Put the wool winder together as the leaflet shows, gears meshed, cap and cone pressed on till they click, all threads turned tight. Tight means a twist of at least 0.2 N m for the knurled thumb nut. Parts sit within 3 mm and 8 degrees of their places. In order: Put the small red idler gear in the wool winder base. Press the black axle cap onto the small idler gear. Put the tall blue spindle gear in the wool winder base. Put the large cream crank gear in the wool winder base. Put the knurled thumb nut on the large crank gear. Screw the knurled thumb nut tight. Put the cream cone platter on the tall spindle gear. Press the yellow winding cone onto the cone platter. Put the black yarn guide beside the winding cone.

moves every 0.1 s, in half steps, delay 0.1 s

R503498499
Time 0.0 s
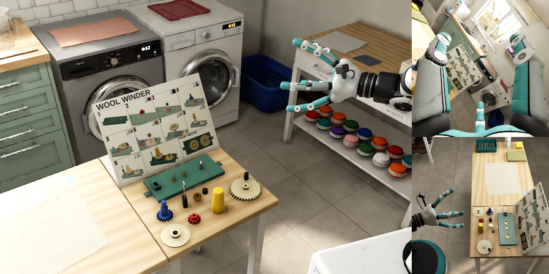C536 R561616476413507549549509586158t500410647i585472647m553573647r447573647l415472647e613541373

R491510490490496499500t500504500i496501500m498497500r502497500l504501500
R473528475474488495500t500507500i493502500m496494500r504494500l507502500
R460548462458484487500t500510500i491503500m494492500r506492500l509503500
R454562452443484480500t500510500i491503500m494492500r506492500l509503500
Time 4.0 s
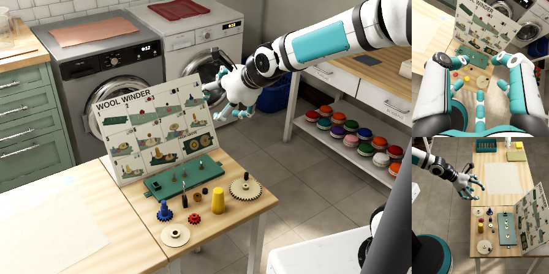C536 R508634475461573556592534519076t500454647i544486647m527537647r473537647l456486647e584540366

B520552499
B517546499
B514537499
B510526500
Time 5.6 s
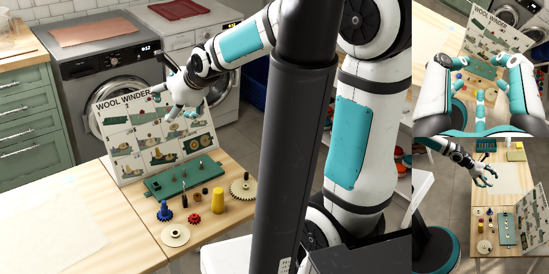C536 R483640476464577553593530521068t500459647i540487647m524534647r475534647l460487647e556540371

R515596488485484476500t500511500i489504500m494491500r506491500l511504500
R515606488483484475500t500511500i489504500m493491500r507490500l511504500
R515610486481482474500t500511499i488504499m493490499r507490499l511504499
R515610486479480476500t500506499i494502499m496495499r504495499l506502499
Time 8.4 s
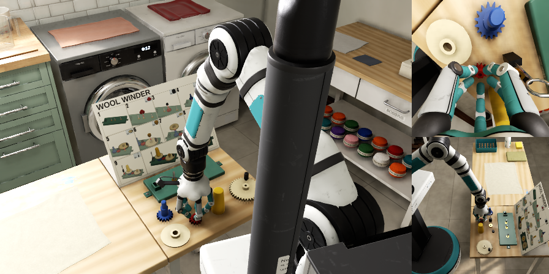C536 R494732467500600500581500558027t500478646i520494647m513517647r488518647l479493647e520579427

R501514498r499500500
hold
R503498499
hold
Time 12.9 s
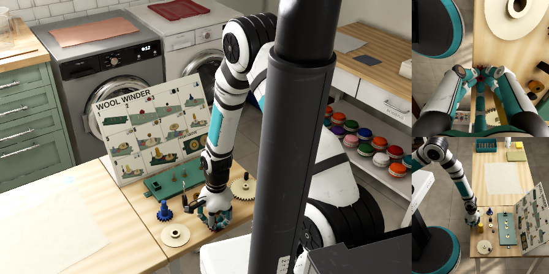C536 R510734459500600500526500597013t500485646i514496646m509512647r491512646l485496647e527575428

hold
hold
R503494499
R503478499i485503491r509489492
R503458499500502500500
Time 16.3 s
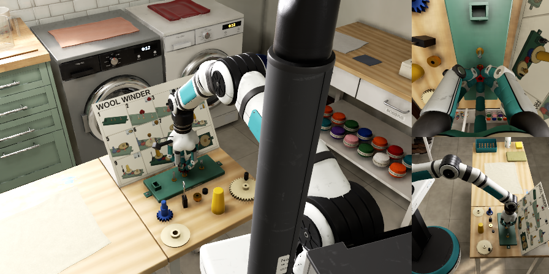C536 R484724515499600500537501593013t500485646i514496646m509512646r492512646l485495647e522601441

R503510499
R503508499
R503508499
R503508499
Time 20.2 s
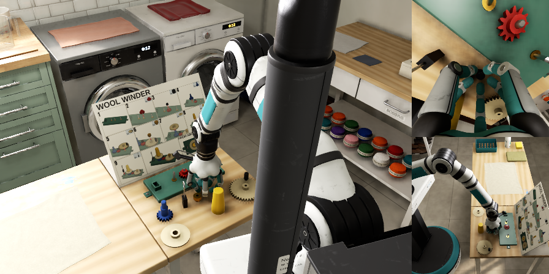C536 R502735498498600506595500531028t500478647i521493646m513518646r487518647l478493647e527590439

hold
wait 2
Rt500502500i499500500m499499500r501498500l502500500
Rt500505500i496501500m497496500r503496500l505501500
Rt500505500r503496500
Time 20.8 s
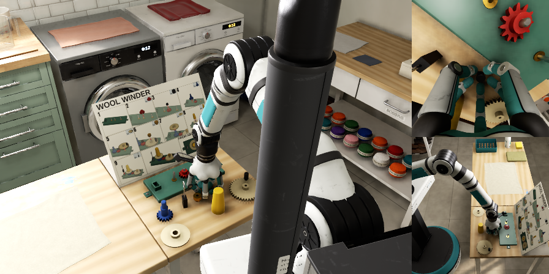C536 R502736498498600506595500531027t500479647i521493646m513518646r487517647l479493647e527591439

Rt500505500i496502500m497496500r503496500l505502500
R502500501t500505500i496502500m497496500r503495500l505502500
Rt500505500i496502500m497496500r503495500l505502500
R503498499t500500499i495501500m500500499r500500499l503501500
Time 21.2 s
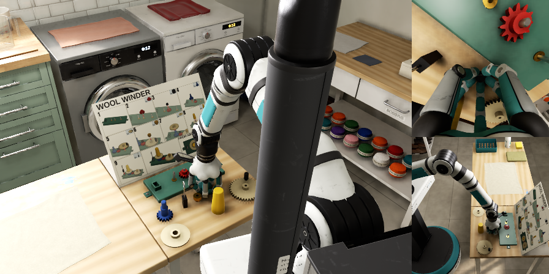C536 R502736498498600506595500531017t500484648i517495647m510514647r490513647l484495647e527591439

Rt500504497i496501498m497496497r504496497l504502497
Rt500509495i491503494m493491494r507491493l510503494
Rt500512494i486504491m490486492r510486491l515505491
Rt500512494i486505491m490486491r510486490l515505491
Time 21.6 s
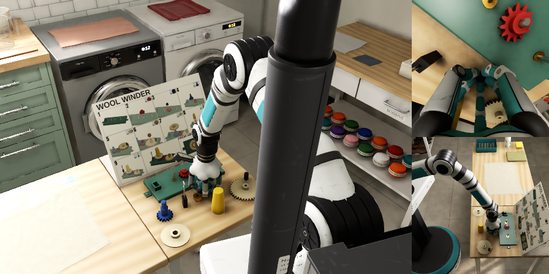C536 R502736498498600506595500531016t500485647i515495646m509513647r491513647l485495647e527591439

hold
Rr510487491
Ri487504492
hold
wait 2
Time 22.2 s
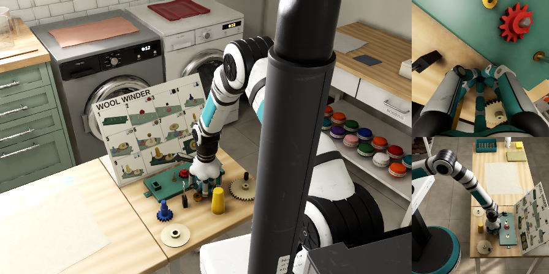C536 R502736498498600506595500531015t500485647i515496646m509513647r491512647l486495646e527591439

hold
R501496498
R500480500500504500500
R494464504500506500500
R478454522500508500500
R458454540500510500500
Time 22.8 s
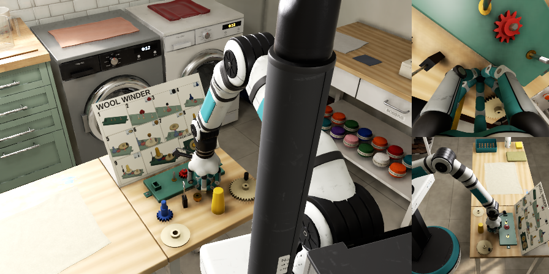C536 R499730500498600507596500527015t500485647i515496646m509513647r491512647l486495646e527588437

R450462550500512500500
R451470549500510500500
R457474544500508500500
R464478536500508500500
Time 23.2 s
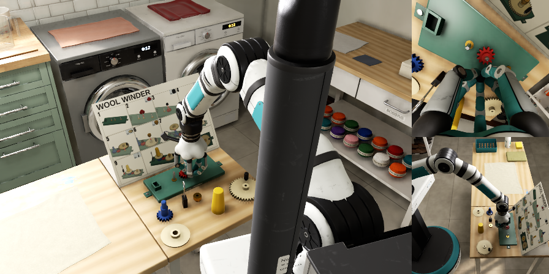C536 R488723511499600506598500520015t500485647i515496646m509513647r491512647l486495646e523593438

R476490526502506501500
R484500516502504501500
R493500508
R499500502
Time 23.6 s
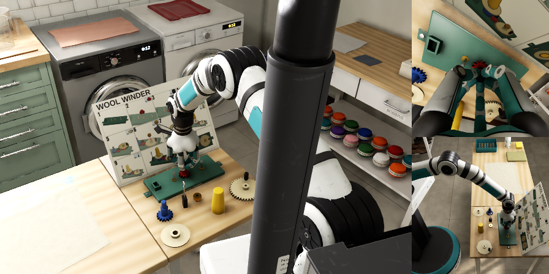C536 R484722515499600507599500516015t500485647i515496646m509513647r491512647l486495646e521597439

hold
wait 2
R503502497
R503506497
R503508499
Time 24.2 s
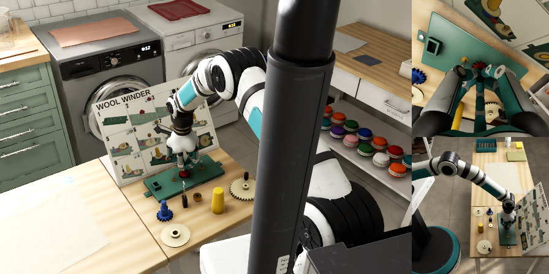C536 R484723515499600507599500517015t500485647i515496646m509513647r491512647l486495646e521597439

R502508501
R503510499
R503510497
R503508499t500511494i487503493m491486490r511488491l514506491
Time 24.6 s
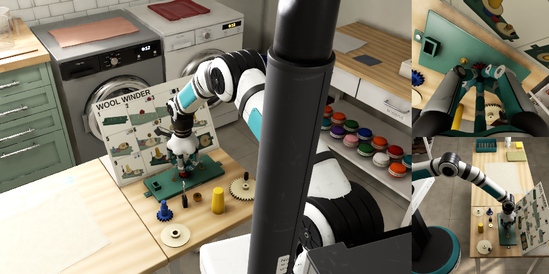C536 R484725515499600507599500517015t500485647i515496646m509513647r491512647l486495646e521599440

R501508498
R503512499
R503516499
R503518499
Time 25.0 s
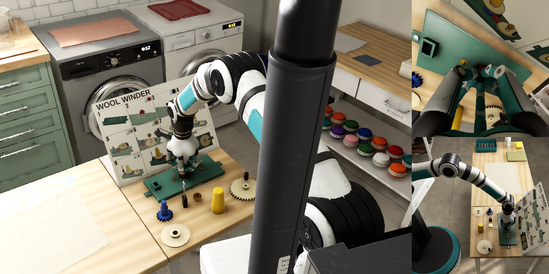C536 R484727515499600507599500517014t500485647i515495646m509513646r491512646l486496646e521600440

hold
R502500501i487505492m491487492r510487491l514504492
R503500499
hold
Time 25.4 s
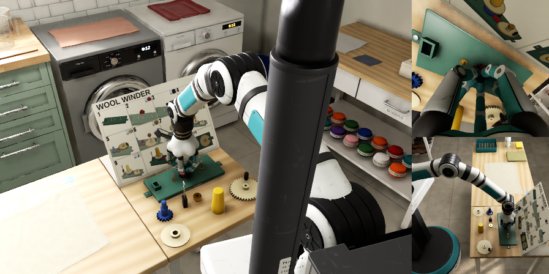C536 R484726515499600507599500516014t500485646i515495646m509513646r491512646l486496646e521600440

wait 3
Ri487504492m491487491r509487491
R503500499t500505497i494502496m495494496r505494496l507502496
Rt500499500i500500501m500500501r501500500l500500501
Ri501500500m500501500r500501500l499500500
Rm501501500r500501500
R503500499t500500499i501500499r500501499l499500499
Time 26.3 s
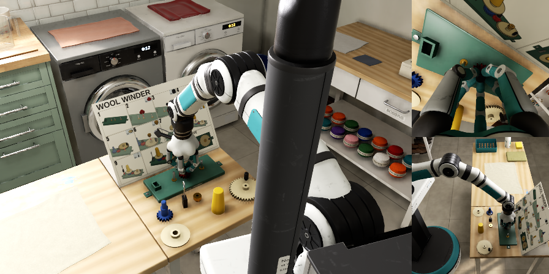C536 R484726515499600507599500517018t500484647i516495646m510514647r490514647l484495647e521600440

Rt500499499m501501499r499501499l499500499
Rt500494500i505498500m503504500r496504500l495498500
R503492499t500491500i508497500m504506500r495507500l492497500
R501466496i506498500m503505500r496505500l494498500
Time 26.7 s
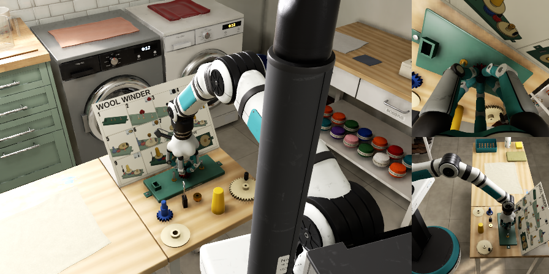C536 R484727515499600507599500517024t500480646i519494646m512516646r488516646l482494646e521599440

R499442491500494500500t500497500i503499501r498503500l496499501
R490436463498472499500
R481444434497448497500
R474460417497434497500
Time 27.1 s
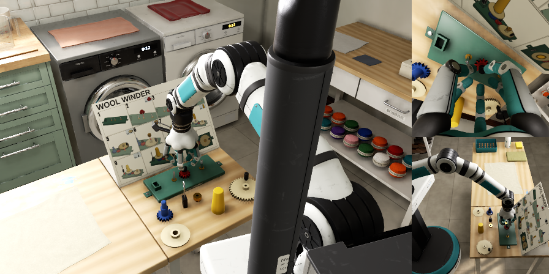C536 R482715509499600506595499531033t500475646i524492647m514520646r486520646l477493647e521587434

R472478410497430497500
R472486410495428496500
R474488412495428496500
R474490417497432497500
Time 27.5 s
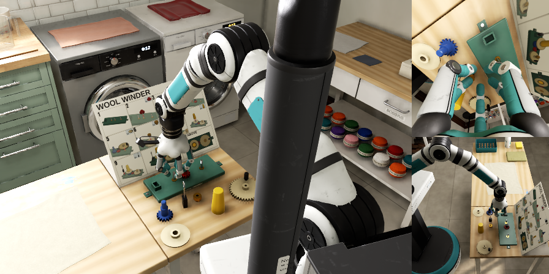C536 R476710490499600503565498576033t500475646i523492647m514520646r486520646l476493647e518577425

R476492424496436499500
R480500436496442499500
R486510449496450499500
R492522470498460499500
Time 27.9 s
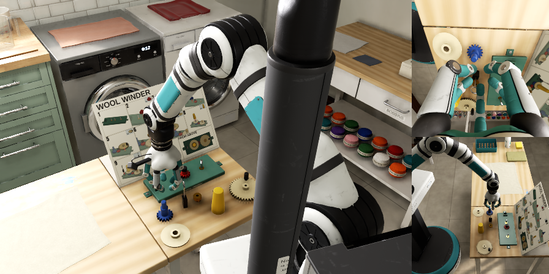C536 R471710474500600501523499597033t500475646i523492647m514520646r486520646l476493647e515573419

R498532487498470499500
R502524494498484499500
hold
hold
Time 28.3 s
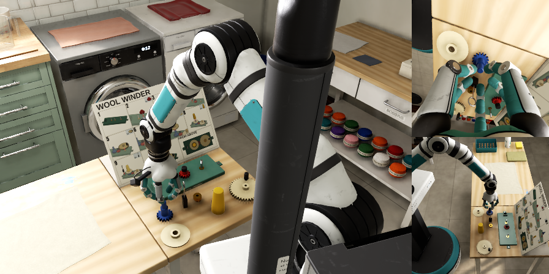C536 R470716471501600500504500600033t500475646i523492647m514520646r486520646l476493647e513576420

hold
R503522499
R502546501499500502500
R502552501
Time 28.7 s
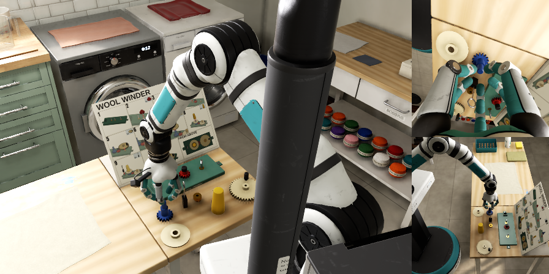C536 R470719471500600500504500600033t500475646i523492647m514520646r486520646l476493647e512579422

R503544499
R503534497
R503524497
R501512498
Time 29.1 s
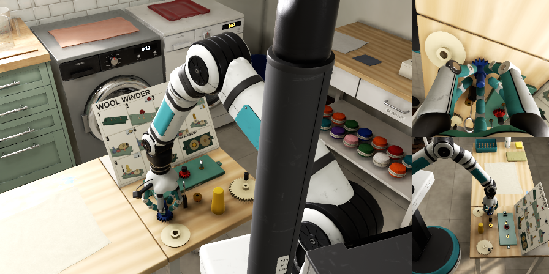C536 R470729471500600500504500600033t500475646i523492647m514520646r486520646l476493647e510585424

R500502500
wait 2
R503498499t500501500i498501500m500499500r500499500l502500500
R503500499t500504500i495502500m498496500r502497500l506501500
Rt500504500
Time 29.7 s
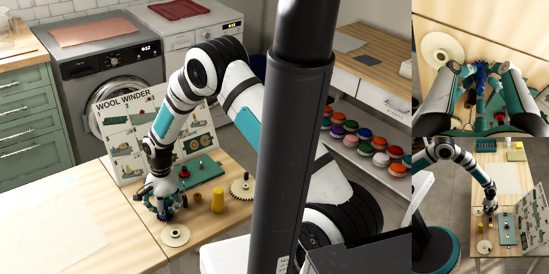C536 R470730471500600500504500600033t500476646i523493647m514520646r486520646l477493647e509585425

Rt500504500i495502499m497496500r503497500l506502499
Rt500504500i495501499m497496500r503496500l506502499
Rt500504500i495501500m497496500l505502500
Rt500504500i498500500m499500500r503496500l500501500
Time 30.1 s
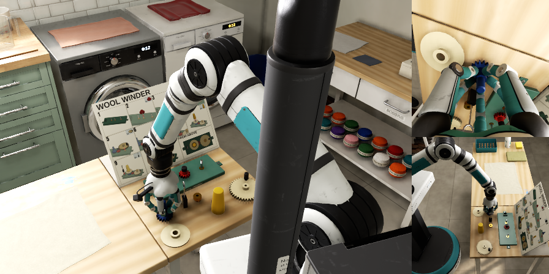C536 R470730471500600500504500600023t500481646i517495646m512516647r489516647l483494647e509585425

Rt500501500i501500500r503496500l500500499
Rt500503498i494502497m496494497r503496497l507503496
R503498499500498500500t500507496i488504493m492489493r506491493l514504493
R503486499500488500500
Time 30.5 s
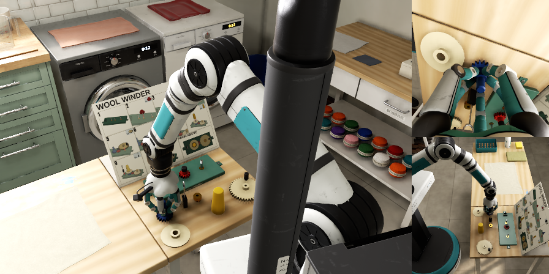C536 R470730471500600500504500600020t500482646i517495647m511515647r490514647l484494647e509585425

R502470501500474500500l512504494
R502454501502460501500t500507496
R504446506500448500500i488503494m493490494r506492495l512505494
R507448524500440500500t500508496m493489494l513506493
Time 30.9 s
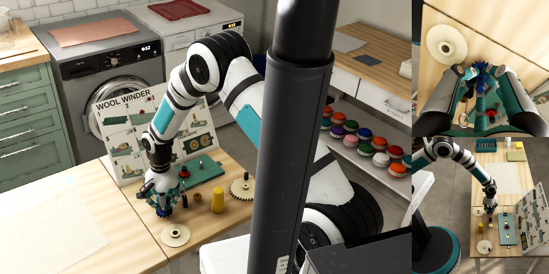C536 R470723471500600500480500598019t500483646i516495646m511514646r490514646l485494647e512579422

R509456546500434500500t500509496i486504493m492488493r507490494l514506492
R513472566500430500500t500510495i485505492m491487492r508489493l515506491
R514484581500430500500i485505491m490487491
R515490584500432500500
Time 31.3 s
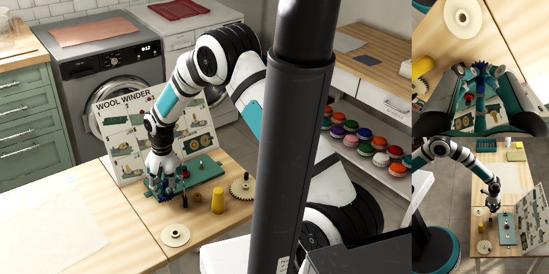C536 R472715483500600500434500575018t500483646i516495646m511514647r490514646l485495647e515581426

R514490581500434500500
R515490573501438498500
R514492564503444499500
R509494552502454501500
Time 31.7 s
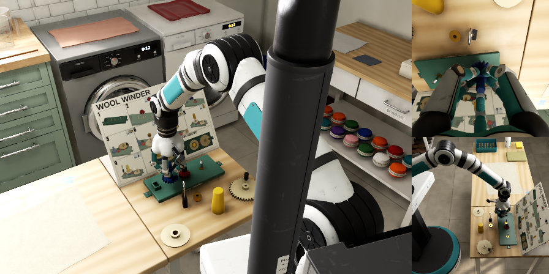C536 R474714501501600499406501535018t500484646i516495646m511514646r490514646l485495647e517589433

R509498541500462500500
R508504526500470500500
R504508512502478501500
hold
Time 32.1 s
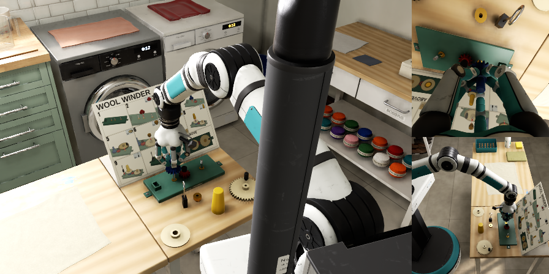C536 R475714509501600499400501508018t500484646i516495646m511514646r490514646l485495647e518595436

hold
hold
R503498499
hold
R503502499i485503491m491486491l515506491
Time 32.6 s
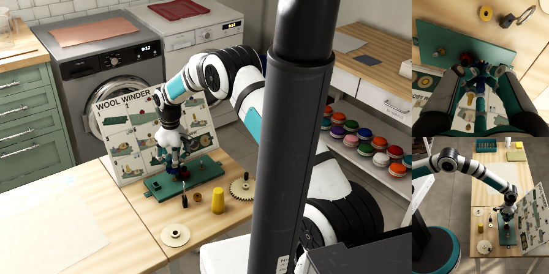C536 R475715509500600500400500506018t500484646i516495646m511514646r490514646l485495647e518595436

R502504501501502498500
R502506501
R503508499
R503510499
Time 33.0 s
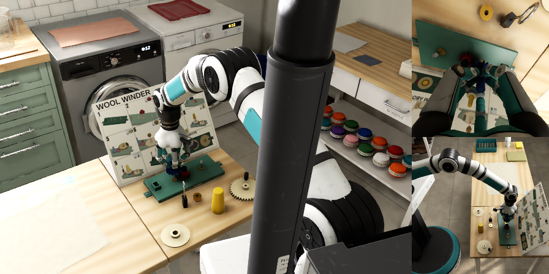C536 R475716510501600500400501507018t500484646i516495646m511514646r490514646l485495647e517596437

R503510499
R503508499
R503508499
R503508499
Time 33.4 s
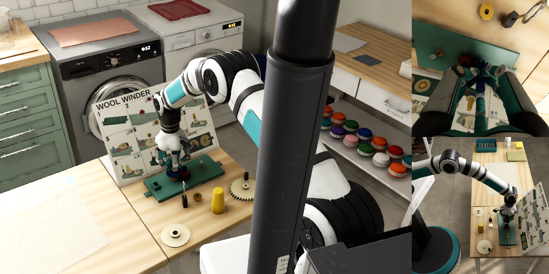C536 R475719510501600500400501507018t500484646i516495646m511514646r490514646l485495647e517598437

R503508499
R503510499
R503510499
R503508499
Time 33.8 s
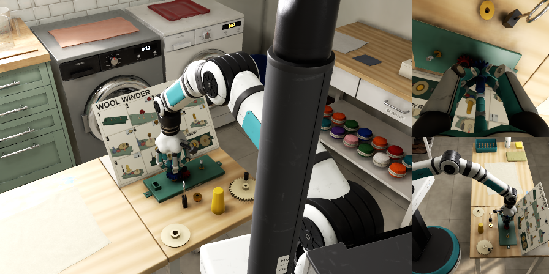C536 R475722510501600500400501507018t500484646i516495646m511514646r490514646l485495647e517600438

R503508499500500500500
R503508499
R503508499
R503508499
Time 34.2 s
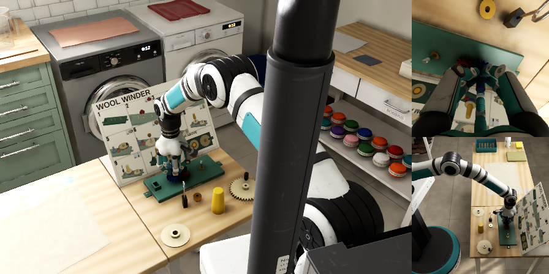C536 R475724510502600500400502507018t500484646i516495646m511514646r490514646l485495647e516601438

R503510499
R503506499
hold
hold
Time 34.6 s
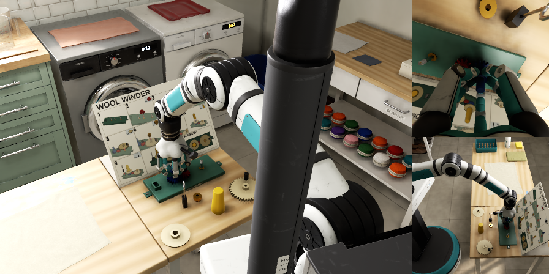C536 R475726510501600500400501507018t500484646i516495646m511514646r491514646l485495646e516602439

Rt500507496i489503494m493491494r505492495l510504494
R503496499t500502499i497501499m498497499r501497499l503501499
Rt500499500i501500500m501500500r500501500l499500500
hold
R503496499t500499499m500500499r500501499
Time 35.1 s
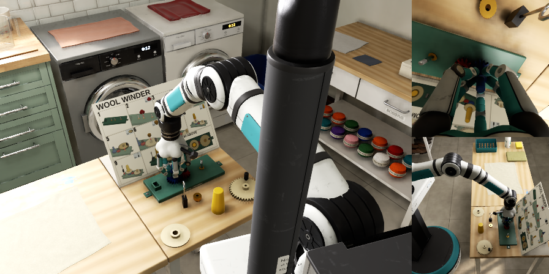C536 R475726510501600500400501507021t500482646i518495647m512515647r490515646l483494647e516602439

Ri500500499m500501499r499500499l499500499
Rt500497500i503499500m502503500r498502500l497499500
R501492498t500495501i506498500m503505500r496504501l493498500
R501470498t500495501m502504500l494498500
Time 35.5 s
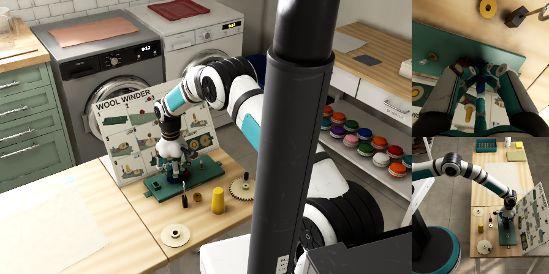C536 R475725510502600500400502507025t500480646i519494646m513517647r489516646l482494647e516602438

R505444498i503499500m501502500l496499500
R516424497500496500500r499501500
R532422494500490500500
R565454489497476501500
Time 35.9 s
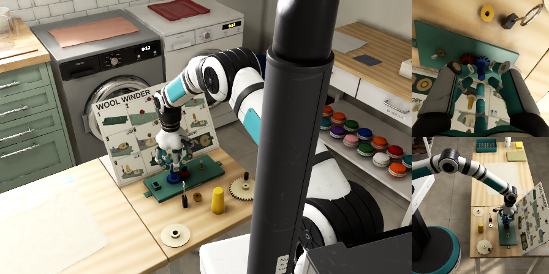C536 R477713509501600501400501504033t500476647i523493646m515520647r486520647l477492647e520591435

R597492483497464501500
R610512481500460500500
R612512482500460500500
R611512480500462500500
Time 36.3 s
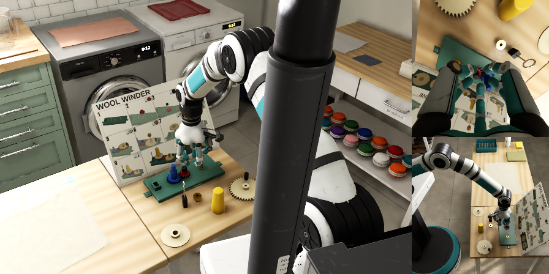C536 R498711506501600500403501478033t500476647i523493646m515520647r486520647l477492647e531581435

R608514481500462500500
R604514481500464500500
R599512484500468500500
R588510484500472500500
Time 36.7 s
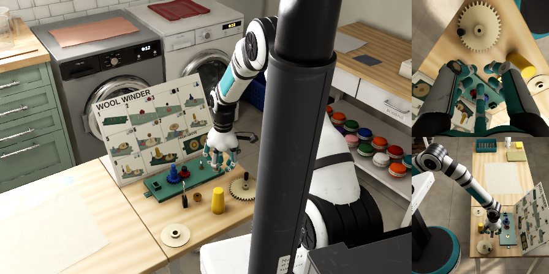C536 R522714503500600500413500451033t500476647i523493646m515520647r486520647l477492647e542577435

R573512485500476500500
R552522491500482500500
R534526495500490500500
R517518495
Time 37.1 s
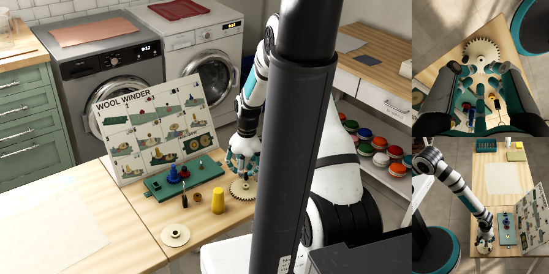C536 R536719501499600500422500438033t500476647i523493646m515520647r486520647l477492647e548578437

hold
hold
hold
hold
